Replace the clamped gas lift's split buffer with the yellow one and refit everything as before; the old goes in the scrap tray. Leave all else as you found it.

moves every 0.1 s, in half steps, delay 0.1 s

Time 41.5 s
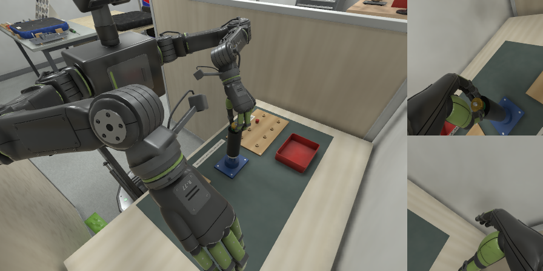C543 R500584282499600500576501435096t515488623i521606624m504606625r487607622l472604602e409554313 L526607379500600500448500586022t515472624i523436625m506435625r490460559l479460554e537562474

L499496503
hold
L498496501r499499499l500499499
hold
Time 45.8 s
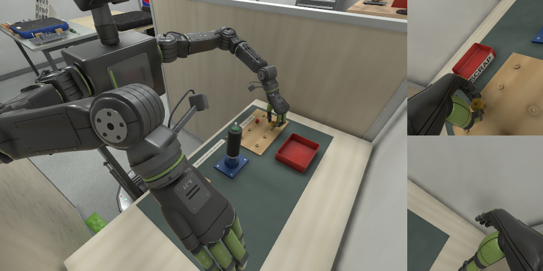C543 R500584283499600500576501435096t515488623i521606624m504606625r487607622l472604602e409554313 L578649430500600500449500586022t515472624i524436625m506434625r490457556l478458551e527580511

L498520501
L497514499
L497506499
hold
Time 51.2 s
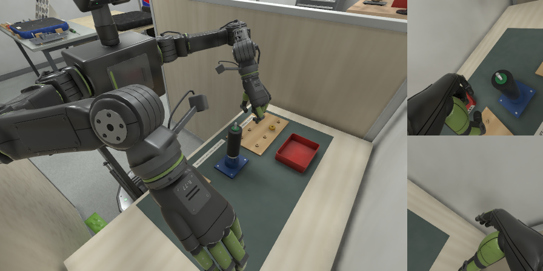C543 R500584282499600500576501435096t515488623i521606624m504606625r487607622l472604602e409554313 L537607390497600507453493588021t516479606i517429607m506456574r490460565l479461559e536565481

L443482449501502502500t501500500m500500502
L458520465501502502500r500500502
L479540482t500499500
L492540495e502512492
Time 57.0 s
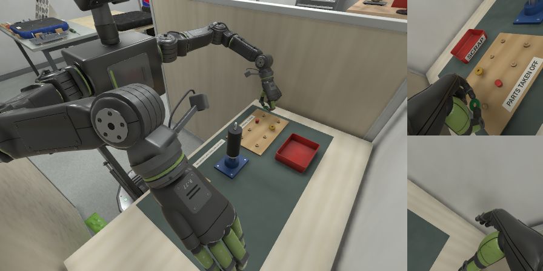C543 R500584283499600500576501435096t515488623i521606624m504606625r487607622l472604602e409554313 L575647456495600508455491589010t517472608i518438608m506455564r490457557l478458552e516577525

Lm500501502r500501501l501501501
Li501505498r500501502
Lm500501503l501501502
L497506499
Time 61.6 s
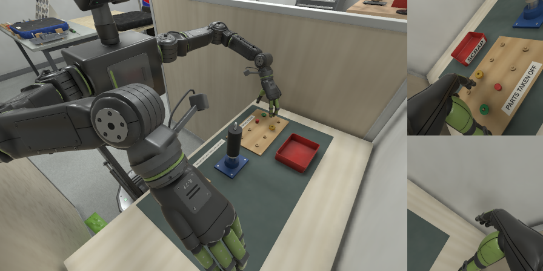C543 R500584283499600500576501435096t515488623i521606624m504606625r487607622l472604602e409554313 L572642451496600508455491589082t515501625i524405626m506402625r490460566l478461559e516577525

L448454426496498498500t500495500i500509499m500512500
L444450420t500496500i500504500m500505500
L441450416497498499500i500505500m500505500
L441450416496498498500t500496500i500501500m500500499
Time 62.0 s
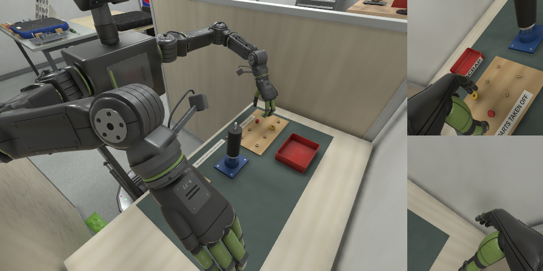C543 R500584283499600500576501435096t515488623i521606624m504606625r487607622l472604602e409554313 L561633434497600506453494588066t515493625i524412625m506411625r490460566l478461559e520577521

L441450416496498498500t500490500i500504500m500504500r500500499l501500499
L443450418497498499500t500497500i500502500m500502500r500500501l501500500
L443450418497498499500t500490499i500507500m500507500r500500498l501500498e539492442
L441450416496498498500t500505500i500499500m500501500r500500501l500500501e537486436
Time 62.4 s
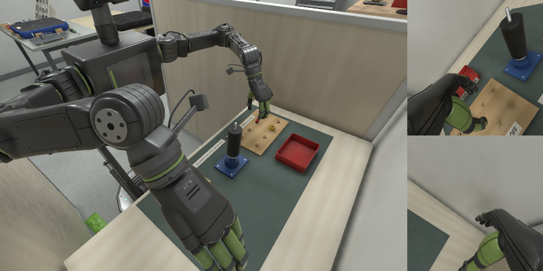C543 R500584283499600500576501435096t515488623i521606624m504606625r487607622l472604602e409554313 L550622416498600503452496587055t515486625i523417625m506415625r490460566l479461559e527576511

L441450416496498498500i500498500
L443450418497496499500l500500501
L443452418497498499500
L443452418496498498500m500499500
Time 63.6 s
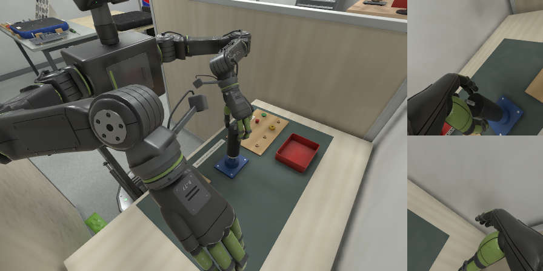C543 R500584282499600500576501435096t515488623i521606624m504606625r487607622l472604602e409554313 L525615379501600499448501586062t515492625i524415625m506415625r490460566l479461560e538573473

hold
hold
Lt500496500i500505500m500505500
hold
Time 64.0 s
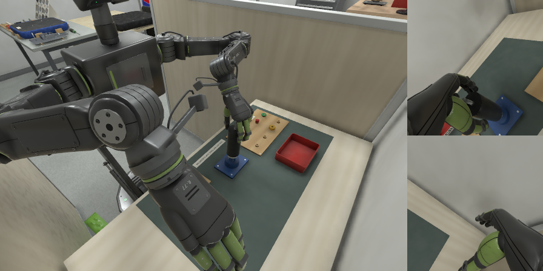C543 R500584282499600500576501435096t515488623i521606624m504606625r487607622l472604602e409554313 L525616379501600499448502586062t515492625i524415625m506415625r490460566l479461560e538574474

Li500505500m500505500
Lt500496500i500505500m500505500
Li500505500m500505500
Lt500497500i500505500m500505500
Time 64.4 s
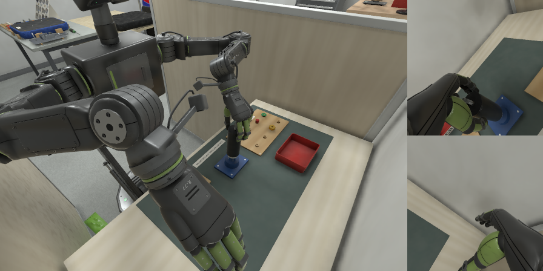C543 R500584282499600500576501435096t515488623i521606624m504606625r487607622l472604602e409554313 L525616379501600499448502586050t515487625i523421625m506421625r490460566l479461560e538574474

Lt500496500i500505500m501500500
Lt500496500i500502500m500499500
Lt500495500i500499500
Lt500493499i500504499m499505499r500500499
Lt501486497i499509498m500509498r500500497l500500497
Lt501480495i499513497m500512497l501500497
Li499512498r500500497
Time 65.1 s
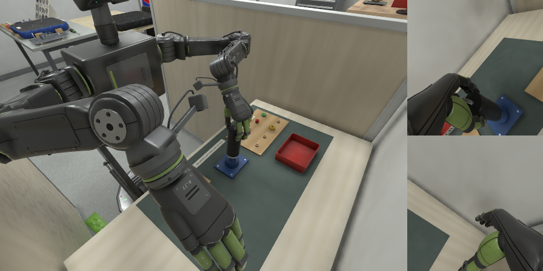C543 R500584282499600500576501435096t515488623i521606624m504606625r487607622l472604602e409554313 L526616379501600499448502586043t515482624i524425625m506424625r490460564l479461557e538574474

Lt501479495i499512498m500511497r500500497l501499497
hold
Lr500500497
Lt502479496r500500497l500500498
hold
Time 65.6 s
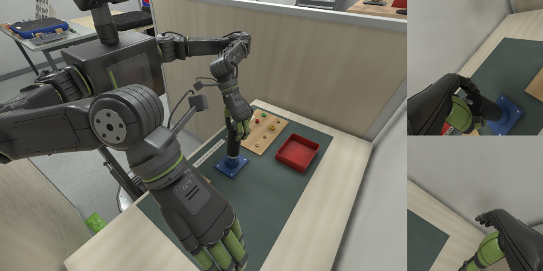C543 R500584282499600500576501435096t515488623i521606624m504606625r487607622l472604602e409554313 L526616379501600499448502586042t515482624i524426625m507424625r490460561l479460555e538574474

Lr500499497l500500498
L499498503
hold
Lr499499499l500499499
L499498503
hold
Lr500499499l500499499
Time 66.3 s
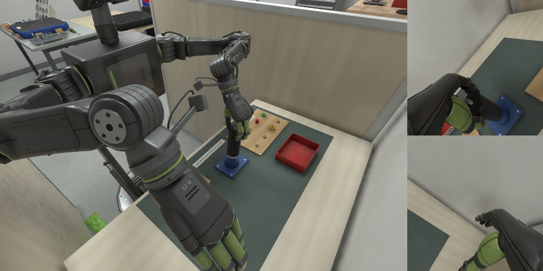C543 R500584282499600500576501435096t515488623i521606624m504606625r487607622l472604602e409554313 L526616379501600499448502586042t515482624i524426625m507424625r490458557l478459552e538574474

L499490503
L499478503
L499456503
L499432503
L498418501e497458492
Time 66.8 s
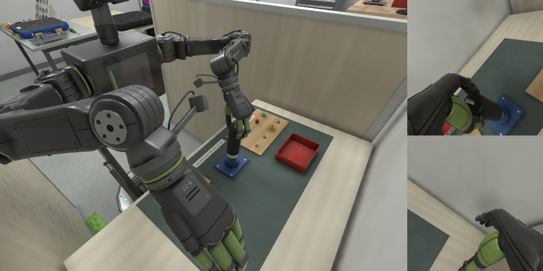C543 R500584282499600500576501435096t515488623i521606624m504606625r487607622l472604602e409554313 L526610380501600499448502586042t516482624i524426625m507424625r490458556l478458551e538571474

L500408500e495450489
L500404500
L499404498
L498406501
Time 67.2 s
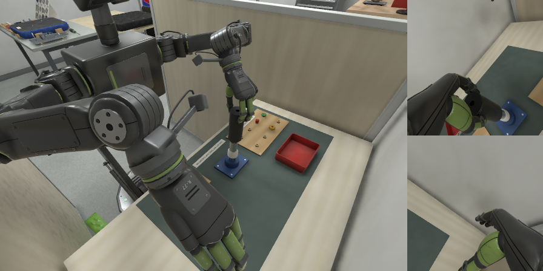C543 R500584282499600500576501435096t515488623i521606624m504606625r487607622l472604602e409554313 L526594380501600499448502586042t516483624i524426625m507424625r490458556l478458551e537563472

L498404501
L511426514
L537462538499500498500
L559498559
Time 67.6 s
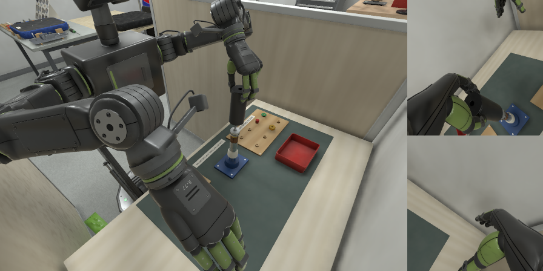C543 R500584282499600500576501435096t515488623i521606624m504606625r487607622l472604602e409554313 L527575381501600498449502586042t516483624i524426625m507424625r490458556l478458551e536556473

L569524570e499530577
L570536572e494530580
L570540572
L569540570
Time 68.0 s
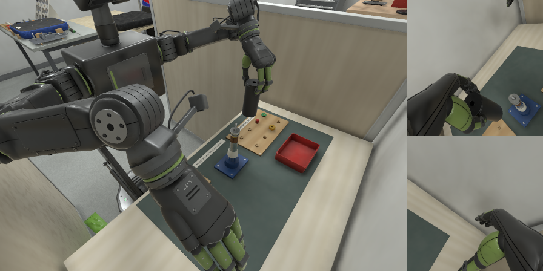C543 R500584283499600500576501435096t515488623i521606624m504606625r487607622l472604602e409553313 L542581396501600498449502586042t516483624i524426625m507424625r490458556l478458551e535563490

L570540569
L570538569
L569538570
L569538570
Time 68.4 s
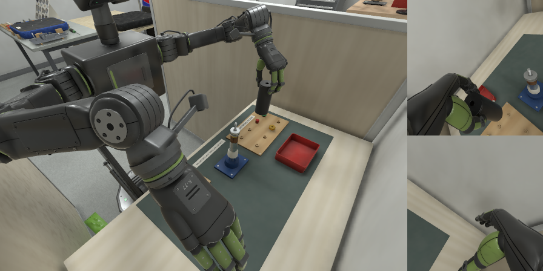C543 R500584282499600500576501435096t515488623i521606624m504606625r487607622l472604602e409554313 L558590411501600498449502586042t516483624i524426625m507424625r490458556l478458551e530570504

L570538569
L569538567
L568538568
L568538568
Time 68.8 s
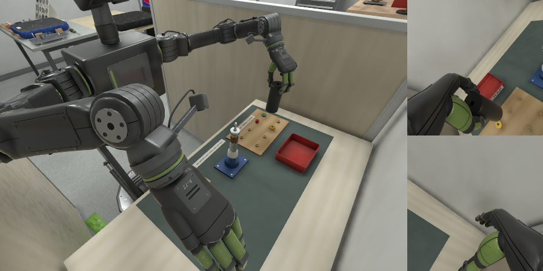C543 R500584283499600500576501435096t515488623i521606624m504606625r487607622l472604602e409554313 L573600426501600498449502586042t516483624i524426625m507424625r490458556l478458551e526573512

L568540568
L561548561502498499500
L549564550e497506509
L529566531e496508505
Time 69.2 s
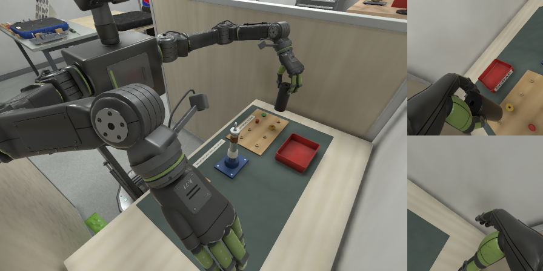C543 R500584283499600500576501435096t515488623i521606624m504606625r487607622l472604602e409554313 L586609439501600498448502586042t516483624i524426625m507424625r490458556l478458551e524575515

L512552516e498506504
L500530504
L498510501
hold
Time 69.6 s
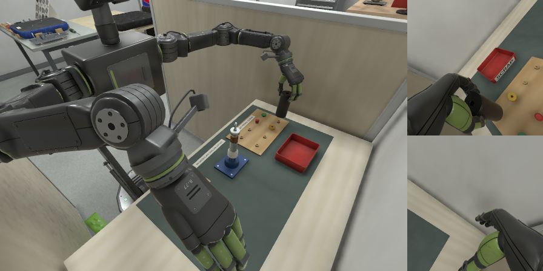C543 R500584283499600500576501435096t515488623i521606624m504606625r487607622l472604602e409554313 L590621443501600498448502586042t516483624i524426625m507424625r490458556l478458551e524576516

L497494499
hold
hold
hold
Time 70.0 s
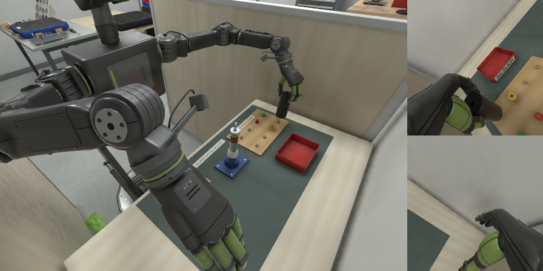C543 R500584283499600500576501435096t515488623i521606624m504606625r487607622l472604602e409554313 L590621443501600499448502585042t516483624i524426625m507424625r490458556l478458551e524576516

L493494497
hold
hold
hold
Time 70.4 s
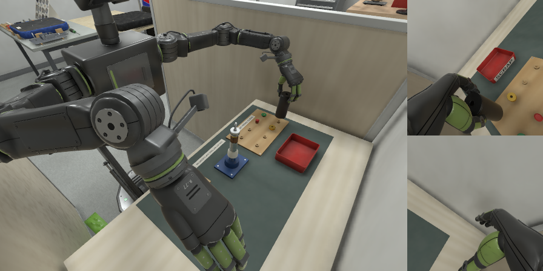C543 R500584283499600500576501435096t515488623i521606624m504606625r487607622l472604602e409554313 L590621443501600499448502586042t516483624i524426625m507424625r490458556l478458551e524576516

L497512499
L496532498
L494540499
L496534498
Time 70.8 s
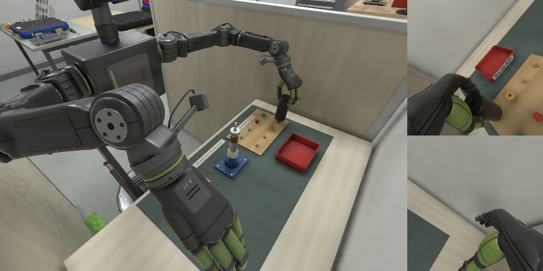C543 R500584283499600500576501435096t515488623i521606624m504606625r487607622l472604602e409554313 L590626442501600499448502585042t516483624i524426625m507424625r490458556l478458551e524577516

L497524499
L497516499
hold
L496498500
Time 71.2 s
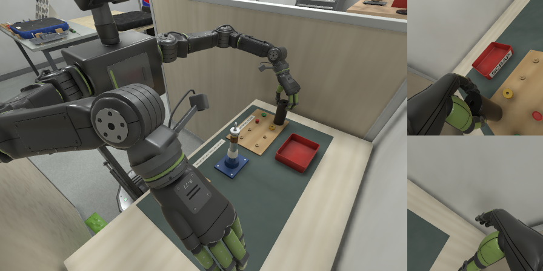C543 R500584283499600500576501435096t515488623i521606624m504606625r487607622l472604602e409554313 L590632442501600498448502585042t516483624i524426625m507425625r490458556l478458551e524578516

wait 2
Lt501489498i499506499m500505499
Lt501500500i500501500m500501500
Lt500502500i500498500m500498500
L498492501t500504500i500496500m500496500
L498470501t500508500i500490500m500491500r500501502l500501501
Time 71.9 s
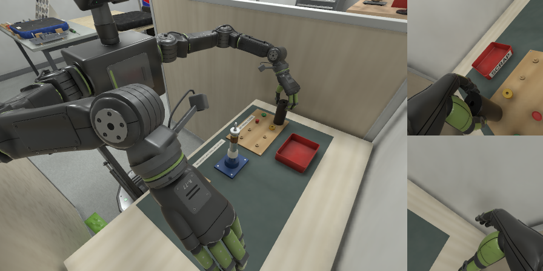C543 R500584283499600500576501435096t515488623i521606624m504606625r487607622l472604602e409554313 L590632442501600499448502585045t516485624i524425625m507424625r490458556l478458551e524578516

L495446496t499499500i500501500m500503500r500502510l501503509
L481430481t500492500i499504500m499504500l501503508
L461428466t500493500i499505500m500504500l501501507
L441442445t500494500i500504500m500504500l500500502
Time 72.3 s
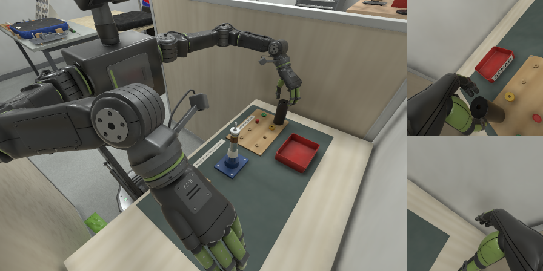C543 R500584283499600500576501435096t515488623i521606624m504606625r487607622l472604602e409554313 L587621440501600498448502585045t515484624i524424625m506423625r490460565l479461558e524576516

L427464431t500497500i500502500
L420474423t500499500
L417478423498502501500t500496500i500502500m500502500e516492478
L417478423t499500500i501500500m499500500e519492471
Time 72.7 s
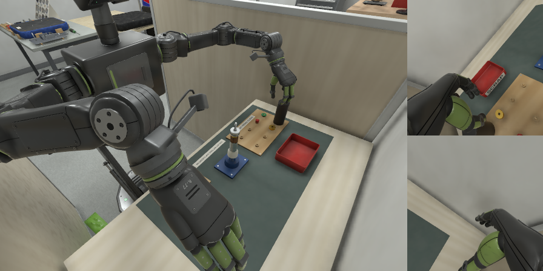C543 R500584283499600500576501435096t515488623i521606624m504606625r487607622l472604602e409554313 L575614427501600499448502585039t515480624i524426625m507426625r490460566l479461559e525576514

L418476424i500499500m500499500e523494459
L418476424t500502500i500499500m500499500e525496450
L420476423t500501500e527490442
L418478424
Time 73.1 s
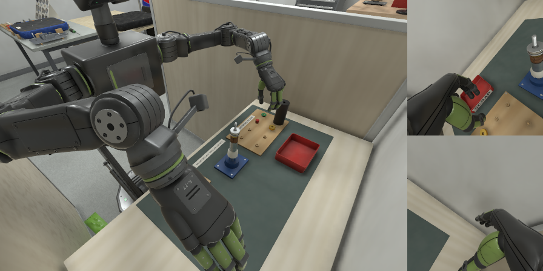C543 R500584283499600500576501435096t515488623i521606624m504606625r487607622l472604602e409554313 L556609409501600498449502586039t515480624i524426625m506426625r490460566l479461559e531574503

L418476424
L418476424
L418476424
L419480426e515480409
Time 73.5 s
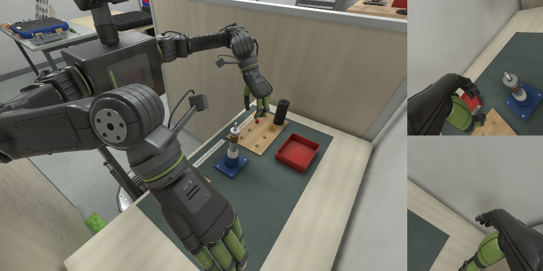C543 R500584282499600500576501435096t515488623i521606624m504606625r487607622l472604602e409554313 L539604392501600498448502586039t515480624i524426625m506426625r490460566l479461559e536571486

L426490433e509478414
L449518454e504498440
L474544478
L491548497
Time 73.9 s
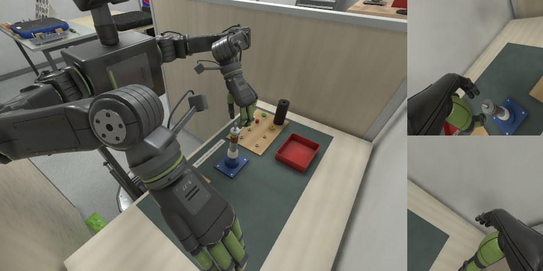C543 R500584282499600500576501435096t515488623i521606624m504606625r487607622l472604602e409554313 L527604380502600498448502586039t515480624i524426625m506426625r490460566l479461559e538569474

L498532501t500495500i500505500m500506500
L499516503m500510500
Lt500495500i500505500m500505500
Lt500495500i500505500m500505500
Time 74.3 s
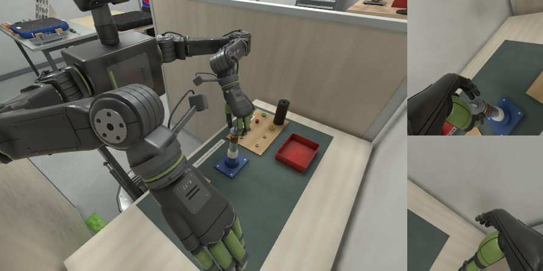C543 R500584282499600500576501435096t515488623i521606624m504606625r487607622l472604602e409554313 L526612379501600498448502586032t515477624i524429625m506431625r490460566l479461559e538573473

Lt500501500i500505500m500499500
Lt500496499i500501500m500503499
Lt501492498i499502499m500506498r500500498l500500498
Lt501486497i499503499m500507498r500500497l501500497
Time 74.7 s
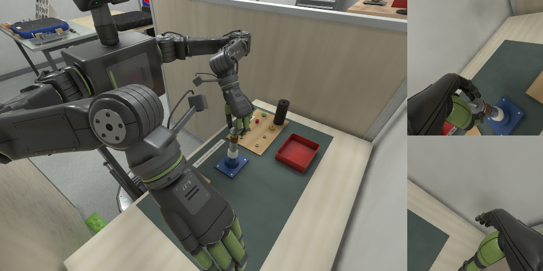C543 R500584282499600500576501435096t515488623i521606624m504606625r487607622l472604602e409554313 L526612379501600498448502586028t515476624i524434625m506432625r490460566l479461559e538573473

Lm500507498
L499500503i500505499m499508497r500500497l501499497
L502500503t500488497m499509497r500500497
Ll501500498
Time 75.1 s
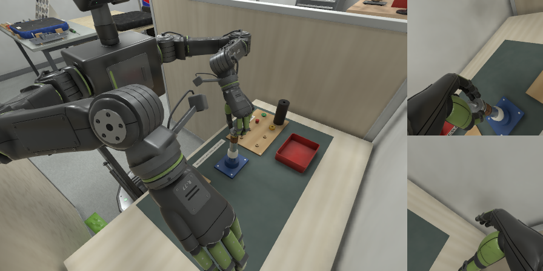C543 R500584282499600500576501435096t515488623i521606624m504606625r487607622l472604602e409554313 L526612379501600498448502586025t516474624i524435625m506433625r490460562l479460556e538573473

Lt499490498i499503499m500507498r500500497l500500498
L499500503t498491498i499502499l500500498
Lr500499497l500500498
L499494503t498489497i500503499l500499498
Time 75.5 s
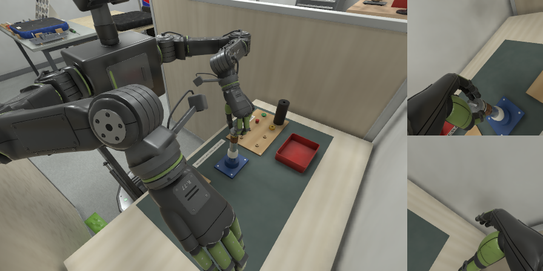C543 R500584282499600500576501435096t515488623i521606624m504606625r487607622l472604602e409554313 L526612379501600498448502586025t516474624i523435625m506433625r490460559l479460554e538573474

L499480503t498488497i500504499m500508498r500499498
L501460502r500499499
L501438502m500509497r500499499l500499499
L504430507
